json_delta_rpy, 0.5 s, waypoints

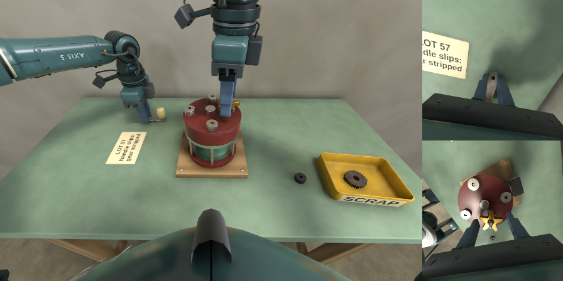R 409 -34 167, 0 0 -100, 98 -20 0, 60. L 549 209 13, 0 0 -100, 100 1 0, 21. Base. Head 0 46. Camera 110 0 357, 70 0 -72, 0 -100 0

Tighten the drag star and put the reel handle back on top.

{"right": {"position": {"x": -2.8, "y": 0.0, "z": 0.0}, "rotation": {"roll": 0.0, "pitch": 0.0, "yaw": 42.6}}, "left": {"position": {"x": -2.7, "y": 1.2, "z": 51.3}, "rotation": {"roll": 0.0, "pitch": 0.0, "yaw": -0.5}, "grip": 0.00}, "base": {"forward": -0.1, "left": 0.0, "turn_left": 0.0}, "head": {"pan": -0.1, "tilt": -0.1}}
